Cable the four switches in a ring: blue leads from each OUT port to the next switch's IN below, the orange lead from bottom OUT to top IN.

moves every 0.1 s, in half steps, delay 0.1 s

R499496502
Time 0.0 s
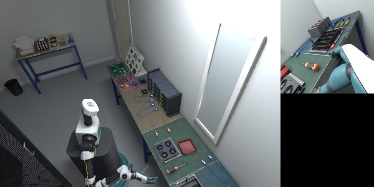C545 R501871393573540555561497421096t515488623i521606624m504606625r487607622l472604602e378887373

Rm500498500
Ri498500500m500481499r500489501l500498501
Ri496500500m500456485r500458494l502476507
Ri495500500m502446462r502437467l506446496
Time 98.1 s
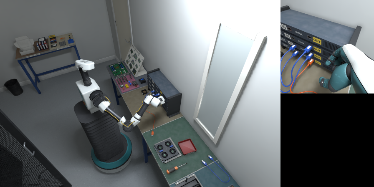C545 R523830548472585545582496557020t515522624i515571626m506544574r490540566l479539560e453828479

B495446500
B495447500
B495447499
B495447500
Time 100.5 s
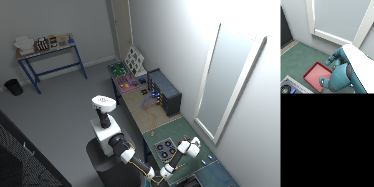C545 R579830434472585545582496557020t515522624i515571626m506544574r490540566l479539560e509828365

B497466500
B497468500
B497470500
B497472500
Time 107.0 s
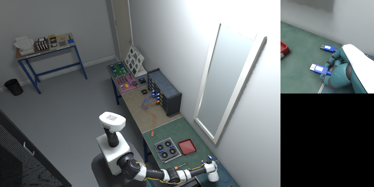C545 R618890415470585543583501556007t516530624i516561625m506544570r490540561l479540555e535833370

hold
R496498502t501520493i502482493m500500497r500501497l500500498
R496488502t502523492i503479492m500500497l500501498
R496474502i503478491
R496454502497502500500t502520493i502481493m500500497r499501499l500501499
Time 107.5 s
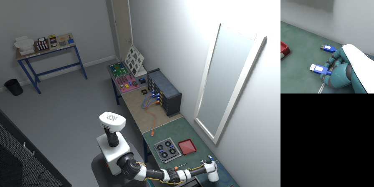C545 R618889415469585543583501556006t515531624i517561625m506544566r491541558l479540552e535834370

R496440505494502500500t502512497i499488496l500501499
R495432506490502499500t502511497i500489497m500501498r499501499
R496428507489502498500t502514496i501486495r500501499l500501499
R495420509490502494500t502511497i502488497r500502499
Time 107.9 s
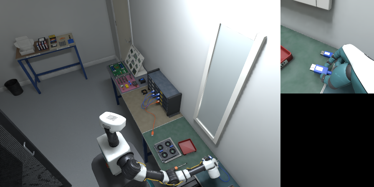C545 R617879416470587540584504555007t515531624i515562625m506544563r490542556l478541551e533836369

R494412510491504489500t502514496i502486495
R492402509491512486500t502516495i503484494
R492392509492520488500t502519494i503481493
R491386511495526488500t502521492i504480492
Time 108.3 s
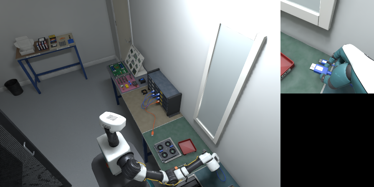C545 R617861417478591535586501550007t516531624i515561625m506545562r490543556l478542551e532838369

R491384513495528488500t502523491i504478491
R491384513496528486500
R492386515499528483500i503477491
R491388513503534481500
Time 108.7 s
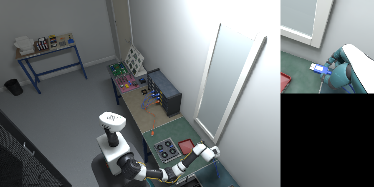C545 R617840419492594534594495534007t516532624i516561625m506545562r490543556l478542551e532837375

R489390512507538480500
R488394511513544479500
R489400509516546479500
R489402509520548480500
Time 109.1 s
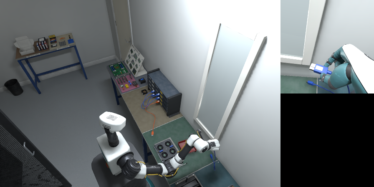C545 R616817422514592537598481509006t516532624i516562625m506545562r490543556l478542551e531835386

R491404508524548481500
R491406508527548481500
R491402508528548480500
R491400508527546478500
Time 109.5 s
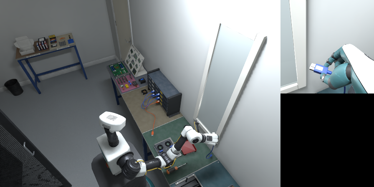C545 R615794424544579542588469465006t516532624i516562625m506545562r490543556l478542551e528830401

R491398508525546477500
R490394505525544474500
R489392504524544473500
R487392499524542470500
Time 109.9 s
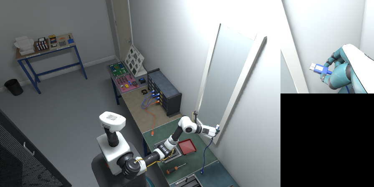C545 R615775425567564538569467436006t516532624i516562625m506545562r490543556l478542551e526820414

R483392495522542469500
R477404487519544469500
R471418482516546469500
R467432477515544468500
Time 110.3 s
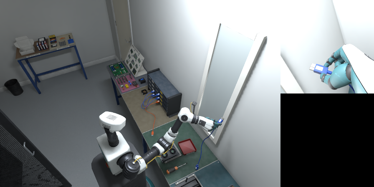C545 R613752424588542522537468413006t516532624i516562625m506545562r490543556l478542551e526809421

R464438471512544465500
R459440464510544461500t503522492i503477490
R456444459509542460500
R450452451509538460500
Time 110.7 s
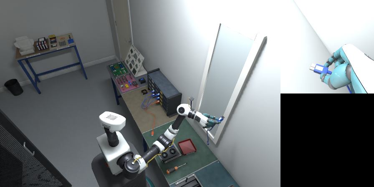C545 R606736416598515491495474404006t516532624i515562625m506545562r490543556l478542551e526804422

R447466448506534463500
R449478449506532468500
R453488453505530473500
R459494459504526477500
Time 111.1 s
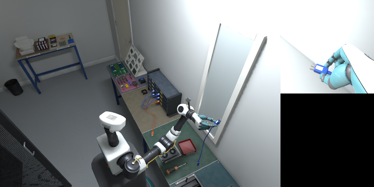C545 R596727404593490465464485408006t516532624i515561625m506545562r490543556l478542551e529805419

R465498464504522480500
R467500465503518481500t501519494i503480492
R464500465503516481500t500511497i502487496
R467500468502512483500t501509498i502490497
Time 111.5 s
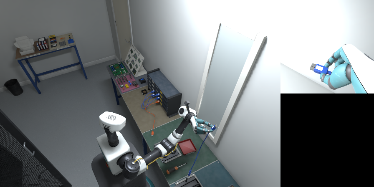C545 R589727396584478451449493414007t516532624i515561625m506545562r490543556l478542551e531808415

R474498475502508486500
R482496484
R487496491501502496500i501490497
R491496498500502497500
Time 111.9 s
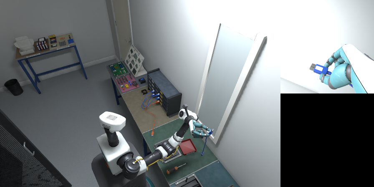C545 R583727389577470444442501419008t516530624i516561625m506545562r490543556l478542551e532811412

hold
hold
hold
hold
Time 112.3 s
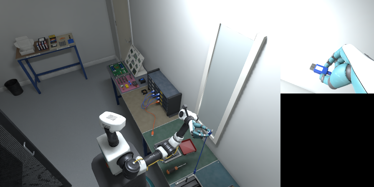C545 R582727389577469444441502419008t516530624i515561625m506545562r490543556l478542551e532811412

hold
Rt500511497
hold
hold
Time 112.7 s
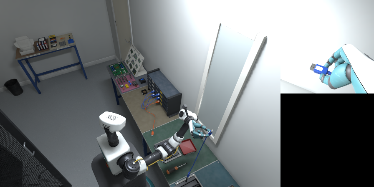C545 R582727389577469444441502419008t516530624i515561625m506545562r490543556l478542551e532811412

hold
hold
hold
hold
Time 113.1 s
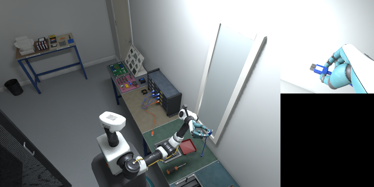C545 R582727389577469444441502419008t515530624i515561625m506545562r490543556l478542551e532811412

B500503500
B501507500
R493496505 B501512500
B502516500
